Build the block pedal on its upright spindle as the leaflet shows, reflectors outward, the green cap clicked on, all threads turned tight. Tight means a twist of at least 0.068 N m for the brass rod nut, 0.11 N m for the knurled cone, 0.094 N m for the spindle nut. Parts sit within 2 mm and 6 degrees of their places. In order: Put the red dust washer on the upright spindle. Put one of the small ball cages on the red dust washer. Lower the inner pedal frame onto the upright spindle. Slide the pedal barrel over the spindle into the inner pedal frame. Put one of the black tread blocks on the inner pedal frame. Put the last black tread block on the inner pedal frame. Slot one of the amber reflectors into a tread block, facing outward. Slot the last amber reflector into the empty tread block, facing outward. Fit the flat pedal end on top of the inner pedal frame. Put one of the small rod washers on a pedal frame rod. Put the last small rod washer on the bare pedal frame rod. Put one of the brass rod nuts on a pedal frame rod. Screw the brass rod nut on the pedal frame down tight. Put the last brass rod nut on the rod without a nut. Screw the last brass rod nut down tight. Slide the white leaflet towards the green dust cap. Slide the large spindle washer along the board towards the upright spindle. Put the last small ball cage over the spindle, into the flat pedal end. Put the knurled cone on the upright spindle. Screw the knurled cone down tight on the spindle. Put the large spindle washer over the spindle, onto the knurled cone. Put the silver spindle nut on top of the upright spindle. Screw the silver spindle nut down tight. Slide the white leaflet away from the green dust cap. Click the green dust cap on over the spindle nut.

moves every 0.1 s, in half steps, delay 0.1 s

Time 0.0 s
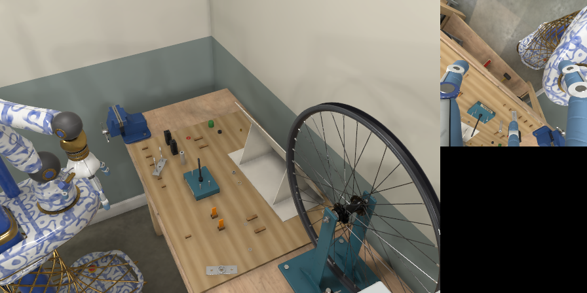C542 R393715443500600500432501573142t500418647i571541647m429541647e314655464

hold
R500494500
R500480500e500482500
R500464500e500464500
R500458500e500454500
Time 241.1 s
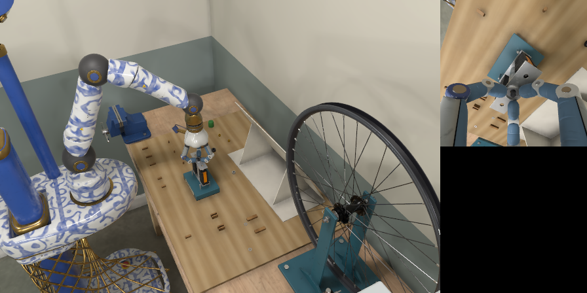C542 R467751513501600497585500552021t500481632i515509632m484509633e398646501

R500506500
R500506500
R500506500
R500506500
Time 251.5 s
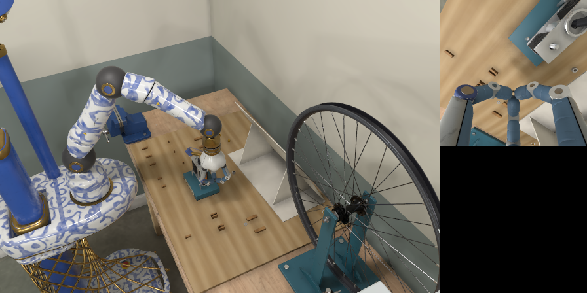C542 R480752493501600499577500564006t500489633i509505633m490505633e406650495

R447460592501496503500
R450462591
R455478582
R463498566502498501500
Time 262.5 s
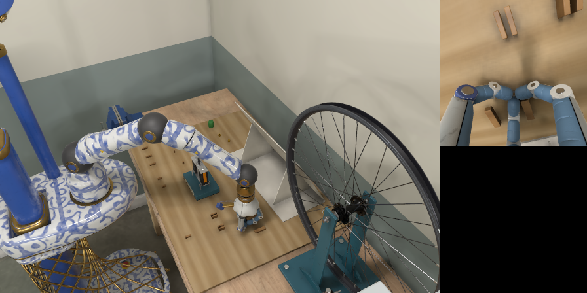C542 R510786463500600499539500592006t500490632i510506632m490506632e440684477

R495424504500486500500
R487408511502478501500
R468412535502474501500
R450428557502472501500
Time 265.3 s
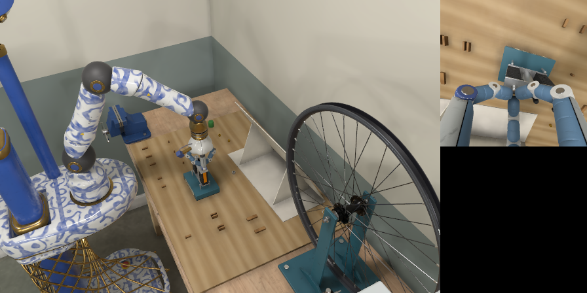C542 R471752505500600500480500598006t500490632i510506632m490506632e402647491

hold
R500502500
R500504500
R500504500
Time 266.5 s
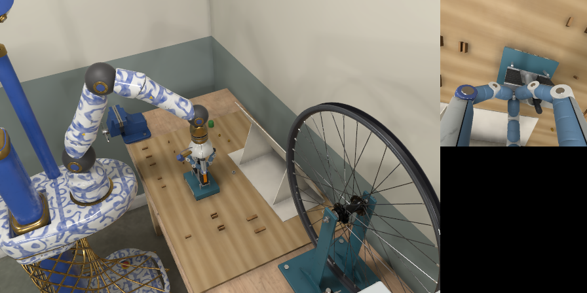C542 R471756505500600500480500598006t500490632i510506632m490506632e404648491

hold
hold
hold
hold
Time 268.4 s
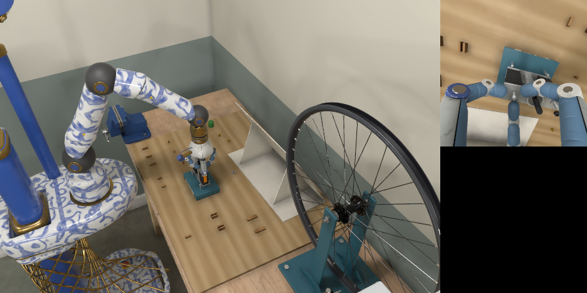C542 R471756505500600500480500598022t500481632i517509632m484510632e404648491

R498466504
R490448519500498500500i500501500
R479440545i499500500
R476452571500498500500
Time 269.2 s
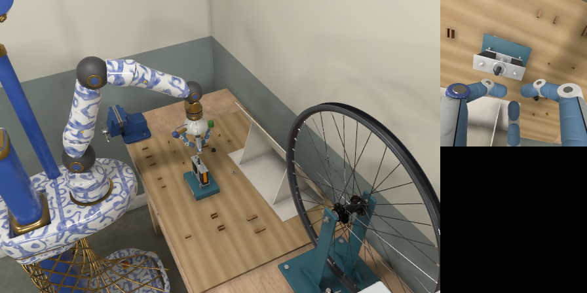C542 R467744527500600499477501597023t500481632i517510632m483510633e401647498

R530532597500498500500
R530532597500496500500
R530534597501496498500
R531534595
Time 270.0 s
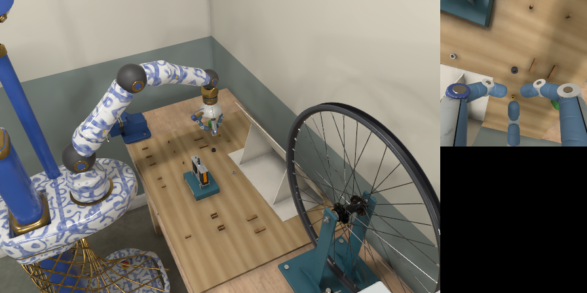C542 R479757565499600499473501596023t500481632i517510632m483510633e420665517

R551572549
R551574536502496496500
R548568525
R535552516
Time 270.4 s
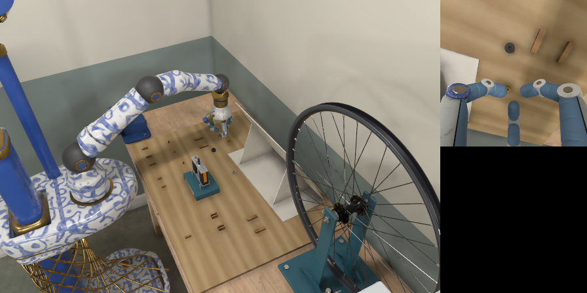C542 R490773577499600499471500596023t500481632i517510632m483510633e432687528

R525536509
R515520506
hold
hold
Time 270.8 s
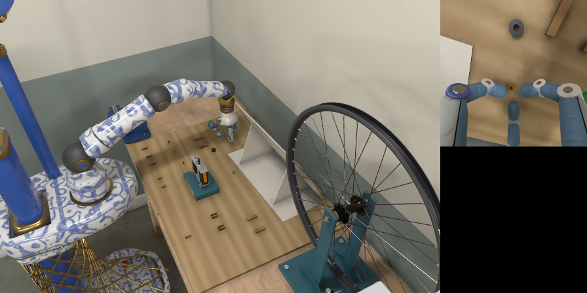C542 R494779579500600500471500596023t500481632i517510632m483510633e434693530

hold
hold
hold
R501502498
R501506498
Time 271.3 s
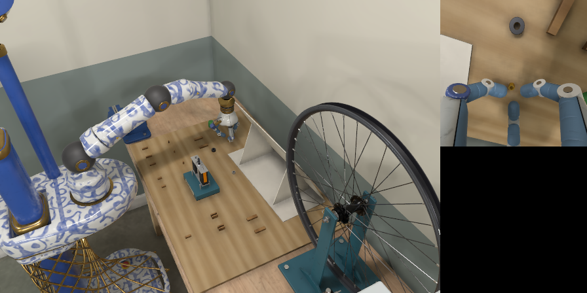C542 R494780580500600500471500596023t500481632i517510632m483510633e434693530

R504508497500502500500
R504510497
R502510496500502500500
R501510498500502500500
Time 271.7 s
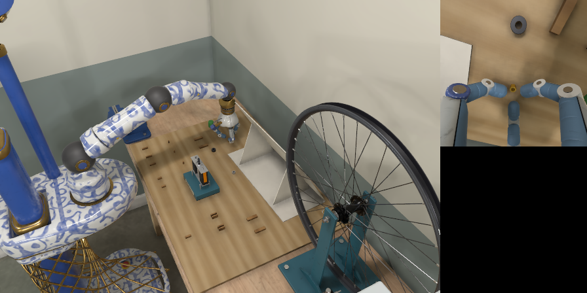C542 R495781579500600500472500596023t500481632i517510632m483510633e434694530

R500512500500504500500
R500512500
R500512500
R500510500
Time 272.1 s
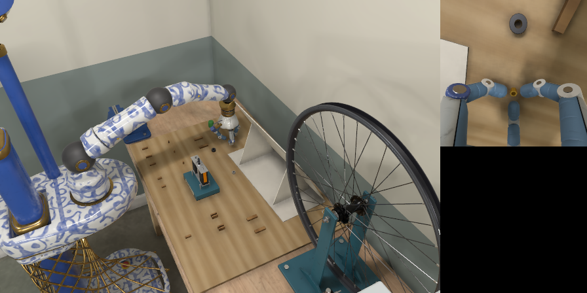C542 R495784579500600500474500596023t500481632i517510632m483510633e435695530

R500510500
R500510500
R501510498
R500498500
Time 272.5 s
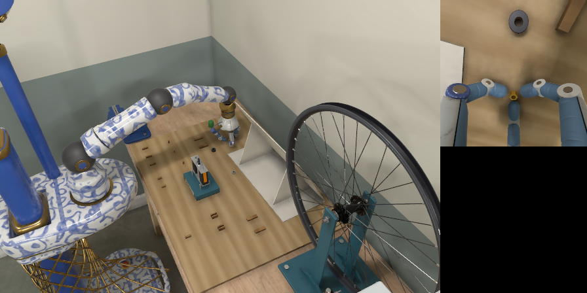C542 R495786579500600500474500596023t500481632i517510632m484510632e435697531

Rt500500501
hold
hold
hold
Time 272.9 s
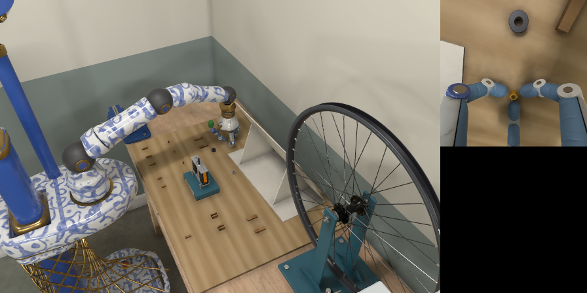C542 R495786579500600500474500596023t500481633i517510632m483510633e435697531

hold
R501500498t500504500i497498500m503498500
Rt500505500i496497500m504497500
R500502500t500505500m504497500
Rt500505500i496497500m504497500
R498504499t500504500i496498500m504498500
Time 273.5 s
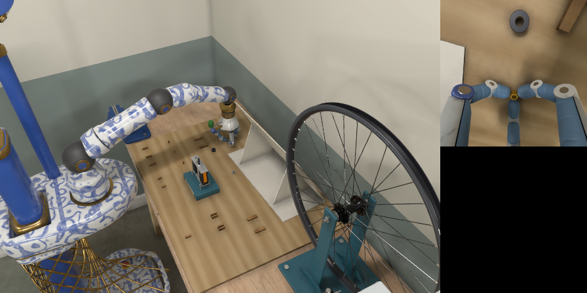C542 R495786579500600500474500596012t500486633i513507632m487507633e435697531

Rt500504500i496498500m504498500
R500502500t500504500i496498500m504498500
R500502500t500500499i499499499m502499499
Rt500502497i496498496m504498496
hold
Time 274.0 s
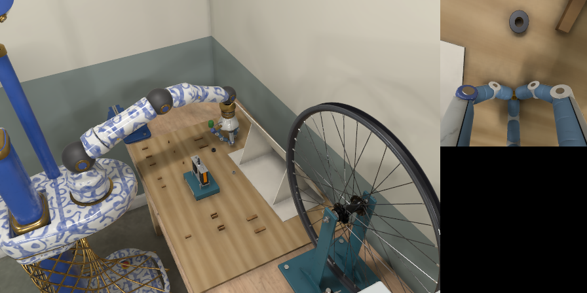C542 R495786579500600500474500596007t500489633i510506633m490506633e435696531

Ri496498497m504498497
Rt500502499i497498498m503498498
hold
hold
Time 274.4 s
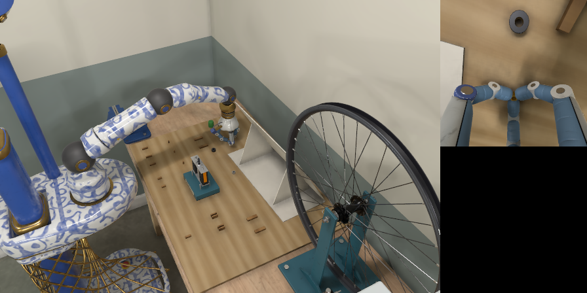C542 R495786579500600500474500596006t500489631i510506631m490505631e435697531

R500478500
R500456500500504500500
R500428500500510500500
R500410500500512500500
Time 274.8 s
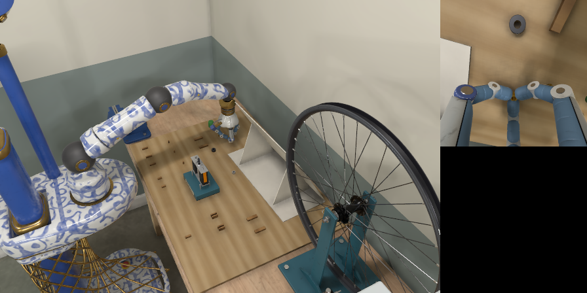C542 R495778579500600500477500597006t500489632i510505631m490505631e434693530

R500396500500514500500
R500392500499516502500
R498394495499518502500
R494400486500518500500
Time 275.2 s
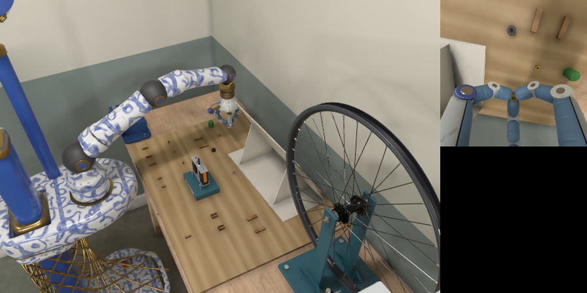C542 R495758579500600500486500599006t500489632i510505631m490505631e431687529

R481420458500516500500
R465450430499516502500
R454476411501516503500
R451492404501516503500
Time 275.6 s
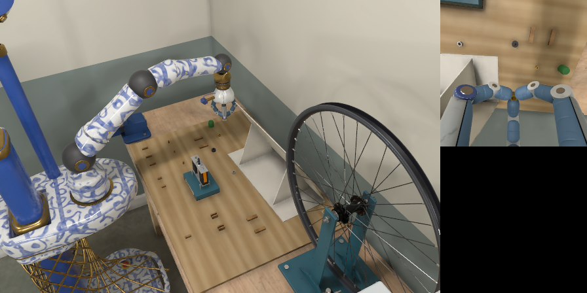C542 R490744568500600500498500600006t500489632i510505631m490505631e425673523

R452500402499516502500
R452500402499518502500
R452500402499518502500
R450500402499516502500
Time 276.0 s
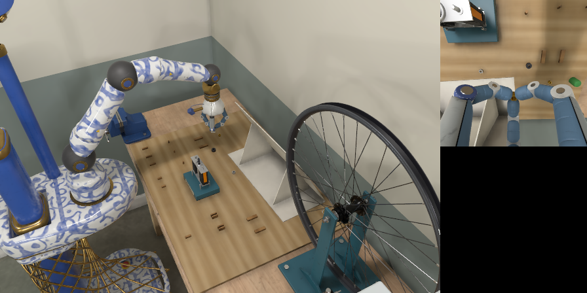C542 R478744546501600501512499599006t500489632i510505631m490505631e411655507

R452502402499516502500
R453502405499516502500
R458504417499514502500
R464508431499512502500
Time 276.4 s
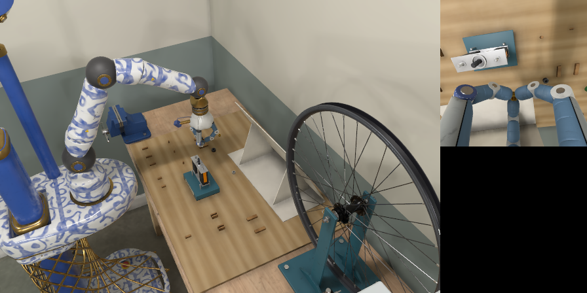C542 R470744528501600501522499598006t500489632i510505631m490505631e403648500

R478516457
R490520477
R497516492
R499506497
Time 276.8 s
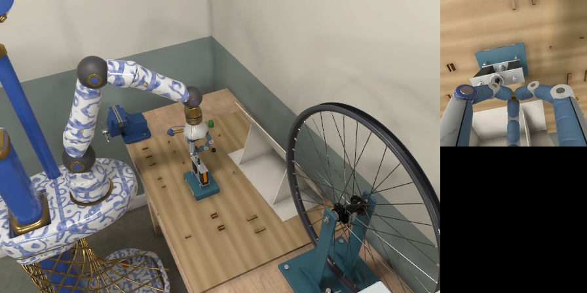C542 R466748520500600501526499597006t500489632i510505631m490505631e398646497

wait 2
R500500500
R497504501
R496508500
R494510499
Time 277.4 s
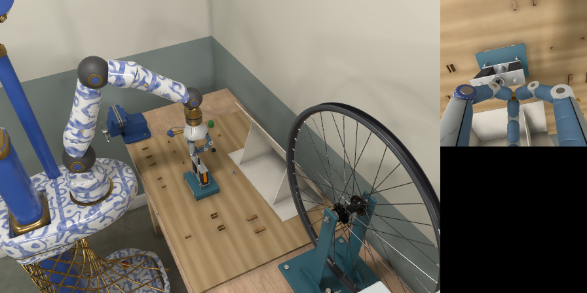C542 R465748520500600500526500597006t500489632i510505631m490505631e398646497

R493510501
R493508501
R493508501
R496510500
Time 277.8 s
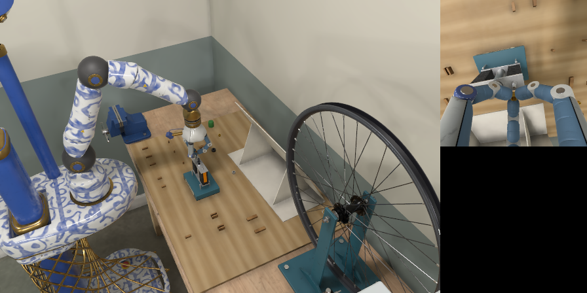C542 R464750520500600500526500597006t500489632i510505631m490505631e398646497

R497508501
R498506499
R498506499
R500506500
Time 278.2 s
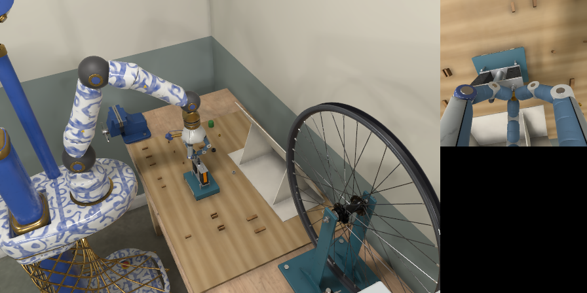C542 R463752520500600500526500597006t500489632i510505631m490505631e398646497

R502504501
R500504500
R500504500
R500504500
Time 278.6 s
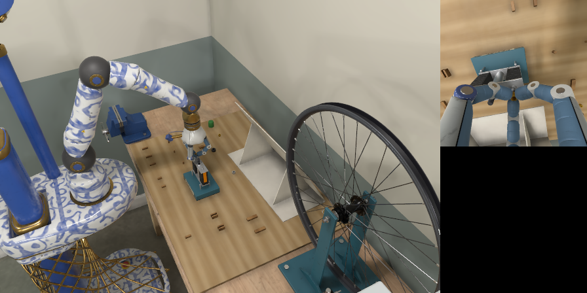C542 R463753520500600500526500597006t500489632i510505631m490505631e399646497

R500504500
R500504500
R500506500
R500510500
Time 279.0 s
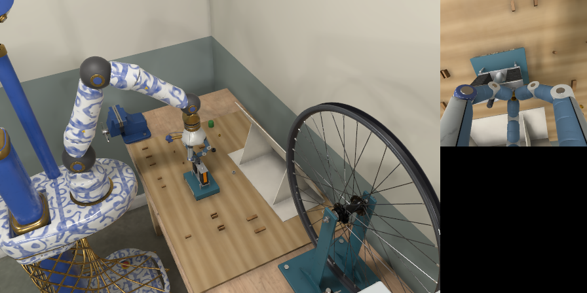C542 R463754520500600500526500597006t500489632i510505631m490505631e400646497

R500508500
hold
hold
R501502498500504500500t500503498i496498498m504498498
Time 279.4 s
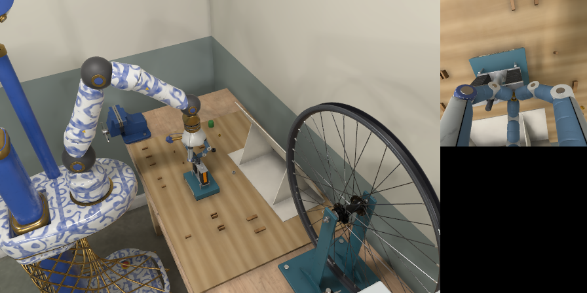C542 R463755520500600500526500597006t500489632i510505631m490505631e400647497

R501502498500512500500t500504497i495497497m505497497
R500502500500538500500
R500502500498564499500t500504498
R500502500498578499500i494497497
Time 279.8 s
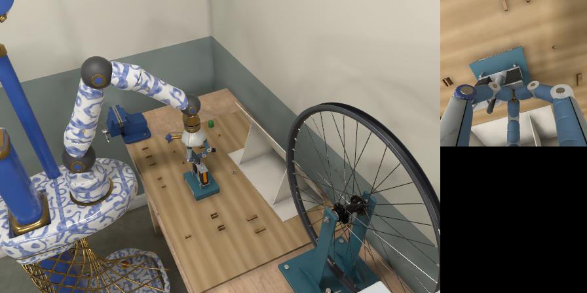C542 R463756520500600500549500587006t500490631i510505631m491505631e400647499

R500500500500580500500
R500500500500582500500
R501502498500578500500
R500502500500550500500
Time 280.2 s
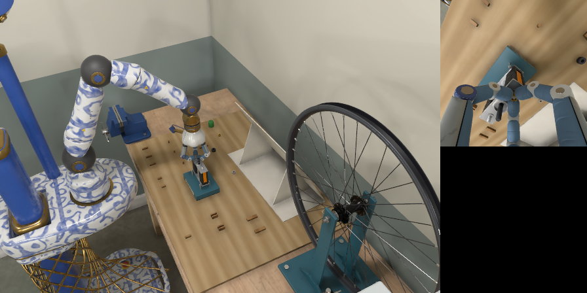C542 R463756520500600500589500546006t500490631i510505631m491505631e399647501

hold
hold
hold
hold
R501502498500496500500t500502499i497499498m502498499
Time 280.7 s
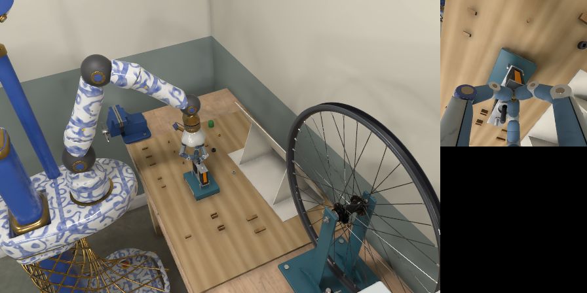C542 R463756520500600500592500538006t500490631i510505631m491505631e399647501

R500502500500488500500t500499500i499500500m501500500
R500502500500452500500i501500500m499501500
R500502500500416500500t500498500i501501500m498501500
R501502498502396501500t500498500i502501500m498501500
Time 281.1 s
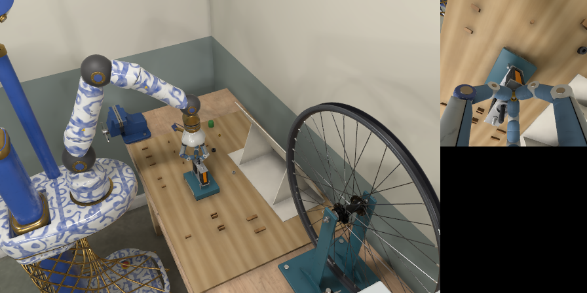C542 R463756520500600500581500559008t500488631i511506632m490506632e399647500

R500502500502394501500
R500500500500394500500
R500500500500400500500
R500500500500436500500
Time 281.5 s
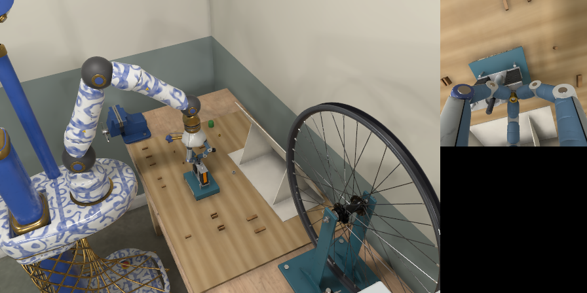C542 R463756520500600500518500598011t500486632i512507632m488506632e401647497

R500500500t500499500
hold
hold
R500500500500502500500t500503502i496498501m503499501
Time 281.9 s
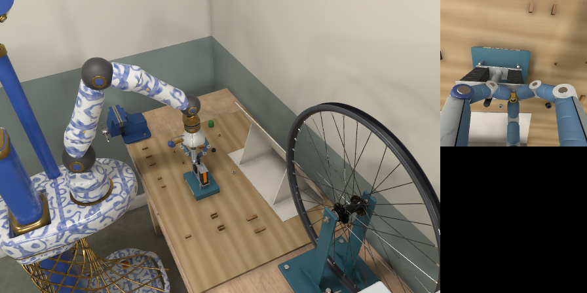C542 R463756520500600500499500600012t500486631i512507632m488506632e401647497

R500500500500506500500
R500500500500508500500t500504501m504498501
R500502500500514500500t500500499i499500499m501500499
R500502500500546500500t500502498i496498497m503498497
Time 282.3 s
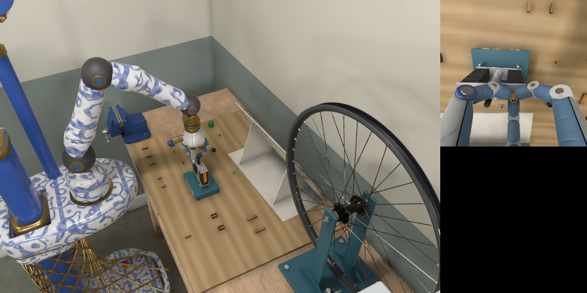C542 R463756520500600500505500600007t500489633i510506633m490506633e401647497

R500502500500582500500t500503497i494497495m506496495
R500500500500600500500t500504497i493497495
R500500500500602500500t500504497i493497495
R500498500500604500500m506496496
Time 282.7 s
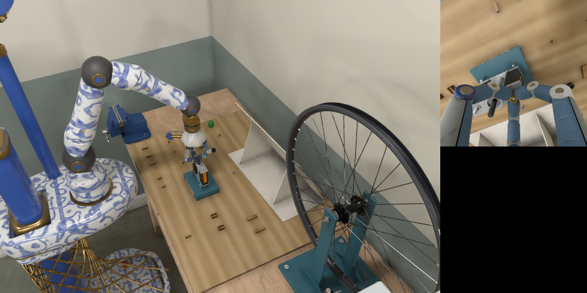C542 R463756520500600500565500576006t500489631i509505632m491506632e400647499

R500498500500598500500t500504498
R500500500500562500500
hold
Ri495497497m505497497
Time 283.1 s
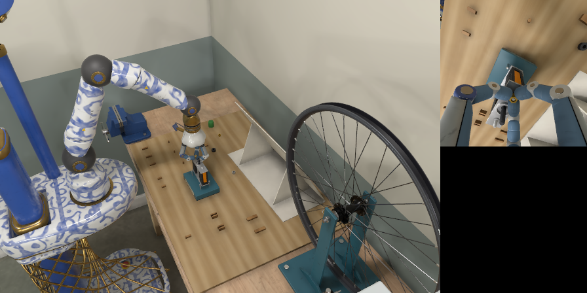C542 R463756520500600500592500538006t500489632i509505632m491506632e399647501

Rt500502499i496498498m503497498
Ri497499498m503498498
R498500499500498500500t500501499i499500499m501499499
R498500499500488500500t500499500i500500499m499500500
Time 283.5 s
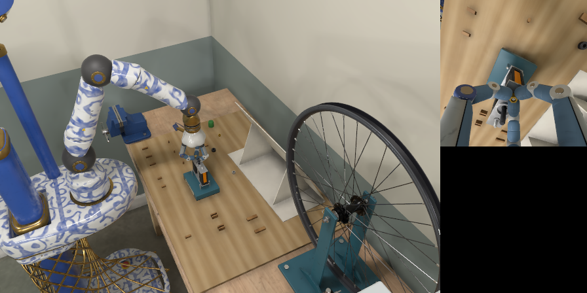C542 R463756520500600500592500539006t500489632i510505632m491506632e399647501

R501500498500452500500i501501500m499501500
R501500498500416500500t500498500i502501500m498501500
R500500500500398500500t500498500
R500500500500394500500t500498500
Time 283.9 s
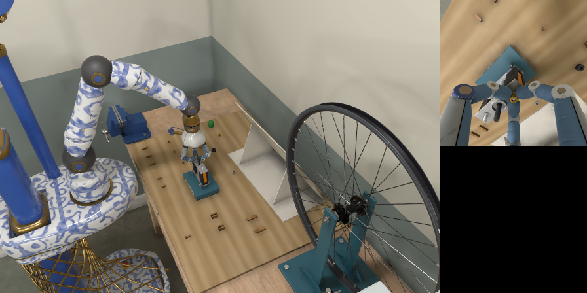C542 R463756520500600500561500579011t500487632i512507632m488507632e400647499

R500500500500394500500
R500500500500402500500
R500500500499438502500i501501500
R500500500499476502500m499501500
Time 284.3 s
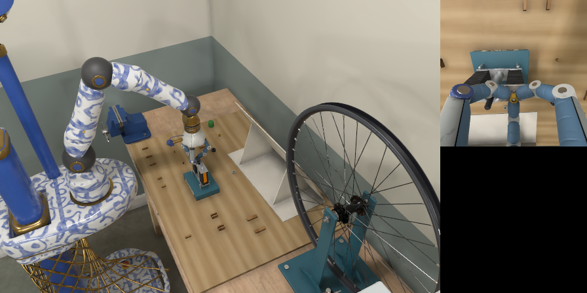C542 R463756520500600500501500600012t500486632i512507632m488507632e401647497

R502500501
Rt500499501
Rt500501501i498499500m502498500
R500500500500502500500t500504501i496498500m504497500
R502502501501506498500
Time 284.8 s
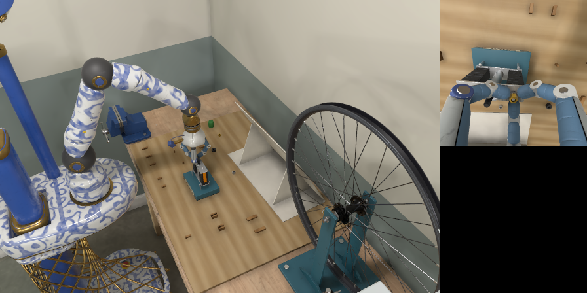C542 R463756520500600499499500600013t500486632i513507632m487508632e401647497

R502502501500508500500t500504500i496498500m504498500
R500500500500514500500t500499500i499499499m501499499
R500502500500546500500t500502498i496498497m504498497
R500500500500582500500t500504497i494497495m506496495
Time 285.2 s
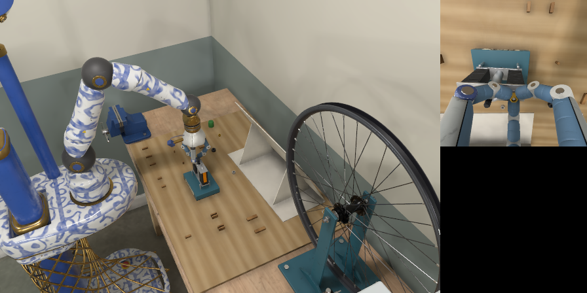C542 R463756520500600500505500600007t500489633i510506633m490506633e401647497

R500500500500600500500
R500500500500602500500i493497495m506496495
R500500500500604500500
R500500500500596500500
